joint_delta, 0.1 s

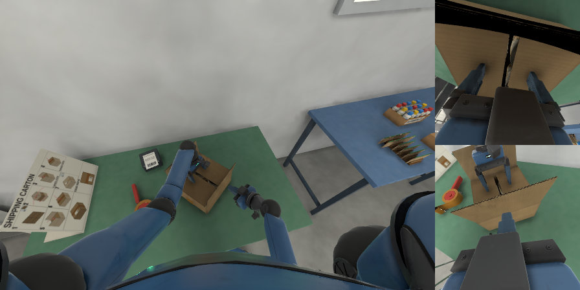R joints -1 -28 119 43 -51 -55, 403 -94 231, 63 54 -56, 65 -76 0, 0. L joints -13 26 61 9 -91 63, 546 72 137, -12 -14 -98, 77 -64 0, 94. Torso joints 840. Base. Camera 104 -6 978, 61 -5 -79, -7 -100 0

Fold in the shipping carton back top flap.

R436528454466556550500 L502501491501504498501 B500500500
